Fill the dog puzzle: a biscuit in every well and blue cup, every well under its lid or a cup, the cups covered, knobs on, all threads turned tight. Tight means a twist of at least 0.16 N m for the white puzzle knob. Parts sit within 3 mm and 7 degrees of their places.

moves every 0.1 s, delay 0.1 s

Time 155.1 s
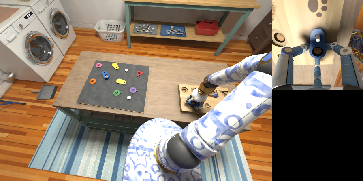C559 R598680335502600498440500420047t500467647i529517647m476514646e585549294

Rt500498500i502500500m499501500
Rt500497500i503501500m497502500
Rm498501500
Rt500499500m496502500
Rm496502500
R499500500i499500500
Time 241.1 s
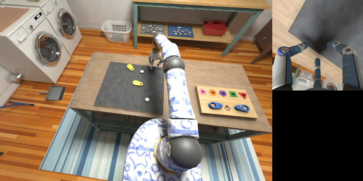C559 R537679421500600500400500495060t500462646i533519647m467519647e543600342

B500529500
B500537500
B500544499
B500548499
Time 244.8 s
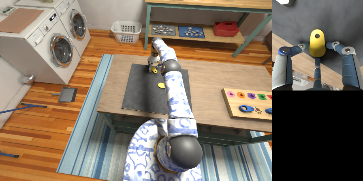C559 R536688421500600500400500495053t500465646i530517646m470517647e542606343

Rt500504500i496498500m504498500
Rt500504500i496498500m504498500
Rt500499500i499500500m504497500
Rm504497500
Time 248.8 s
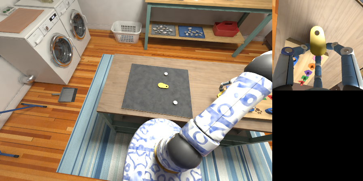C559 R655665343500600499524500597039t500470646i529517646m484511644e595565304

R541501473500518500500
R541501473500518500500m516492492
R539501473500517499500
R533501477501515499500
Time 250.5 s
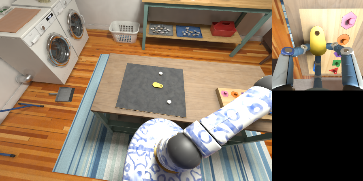C559 R680665326500600500558500581039t500470646i528517646m483511645e608577297

B500452500
B500452499
Rt501525489m511494495 B500453499
B500457500
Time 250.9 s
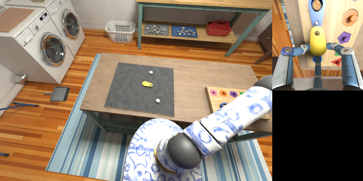C559 R679665326500600500558500581039t500470646i528517646m483512645e608577297

B500462500
B500470500
Rt501525489i472473481m510494496 B500477500
B500486500
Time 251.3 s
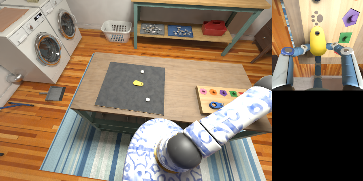C559 R679665326500600500558500581039t500470646i528517646m483512645e607577297

hold
hold
hold
hold
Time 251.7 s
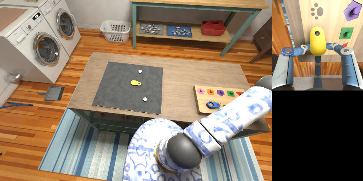C559 R680665326500600500558500581039t500470646i528517646m483512645e608577297

hold
hold
R502503499500502498500t501525489i472472481m509495496
R504506498500505497500
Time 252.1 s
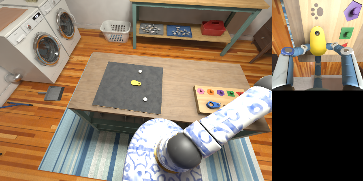C559 R679665326500600500558500581039t500470646i528517646m483512645e608577297

R503506498501504497500
R502507499500502498500
R501508500500501499500
R500510500
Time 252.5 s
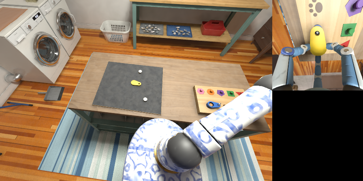C559 R681667326504600500562498578040t500470646i528517646m483512645e608577298

R500510500
R500510500
R500510500
R499509500
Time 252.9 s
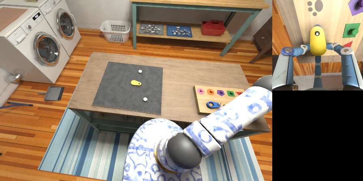C559 R681671326504600500563497578040t500470646i528517646m483512645e608578298

R499506500
hold
hold
hold
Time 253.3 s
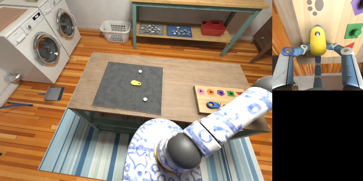C559 R681674325504600500563497578040t500471646i528517646m482512646e609579298

R499503500
R499506500
R499507500
R499505501
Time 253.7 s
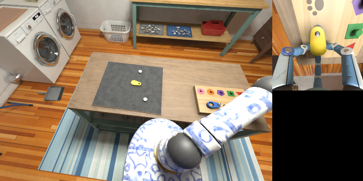C559 R681675325504600500563497578040t500471646i528517646m482512646e609580298

R499503501
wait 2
R499501500
Rt501519493i475479486m508497497
Rt500507498i492492497m503499499
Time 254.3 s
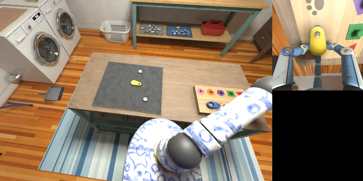C559 R681676325504600500563497578040t500471646i528517646m482512646e609581299

Rt500499500i501500500m499500500
Rt500499500m499501500
Rt500498500i502500500m499501500
Rt500498500i502500500m499501500
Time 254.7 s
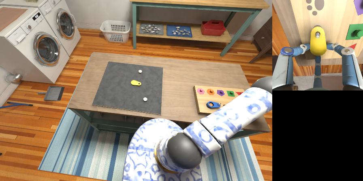C559 R681676325504600500563497578044t500468646i529520646m480513646e609581299

R500501500t500494500i505501500m494503500
Rt500493500i505501500m488506500
Rt500496500
Ri500499500
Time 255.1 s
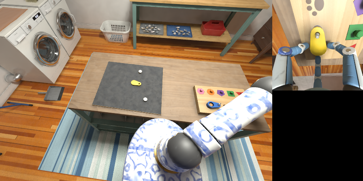C559 R681676325504600500563497578055t500463646i533520646m475516646e609581299

R500499500m497501500
R499491500
R495482501500499500500
R482477506500497500500
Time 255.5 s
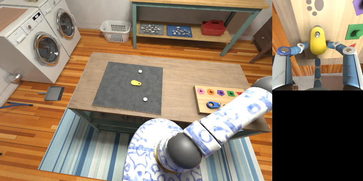C559 R681673325504600500563497578060t500462646i533519646m468519647e608577298

R467478511500495500500
R456485513499494501500
R450493515499493501500
R448499517499493501500
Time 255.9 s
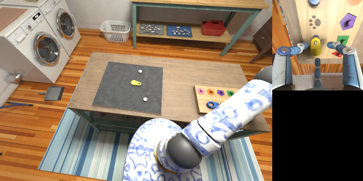C559 R669665329504600500557497582060t500462646i533519646m468519647e600566299

R447501517499493501500
R447503516499492501500
R448504516500492501500
R448504516500493501500
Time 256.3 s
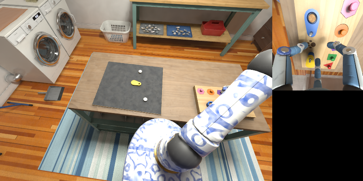C559 R646665336504600500548498588060t500462646i533519646m468519647e587555302

R448504516499493501500
R448505517499492501500
R448506516499493502500
R448506516500493502500
